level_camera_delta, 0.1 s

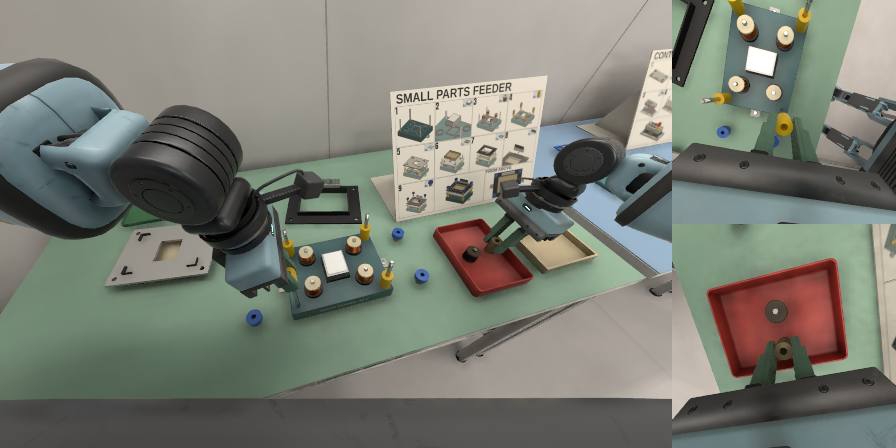R 350 412 307, -24 97 -6, -25 0 97, 21. L -70 311 172, 23 97 7, 26 1 -97, 21. Base. Head 0 49. Camera 1336, 0 75 66, 100 0 0

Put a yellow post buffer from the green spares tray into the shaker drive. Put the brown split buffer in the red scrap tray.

R500513500500500500514 L500500500500500500479 B500500500
